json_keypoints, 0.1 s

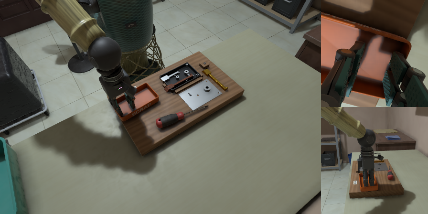R 699 -179 68, 1 0 -100, 22 -98 0, 38. Base. Camera 1142 -181 640, -54 17 -82, 38 92 -6
{"arm": {"points": [697.6, -178.8, 187.8, 692.5, -150.1, 67.8, 705.2, -207.1, 67.8]}, "base": [0.0, 0.0, 0.000]}

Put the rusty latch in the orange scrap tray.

{"arm": {"points": [696.9, -176.1, 202.1, 691.5, -147.4, 82.1, 704.9, -204.3, 82.1]}, "base": [-0.2, 0.0, 0.000]}
